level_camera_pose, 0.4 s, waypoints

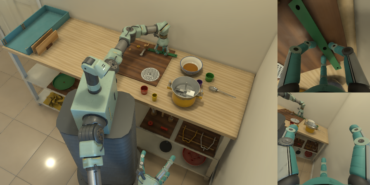R 74 1024 442, 47 10 87, 88 4 -48, 142, tips 0 -82 147, 71 41 147, -71 41 147. L 161 1394 1517, 0 100 1, 34 -1 94, 42, tips 0 24 150, 27 -16 148, -28 -17 147. Base. Camera 1421, -1 78 62, 100 2 0
R519756360547510587588504452142t500500500i500500500m500500500 L540848629500600501534499594042t500500500i500500500m500500500 B500500500

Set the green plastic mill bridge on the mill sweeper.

R519756360547510587588503452142 L540849629500600500534500594048t500509496i499501500m500501500
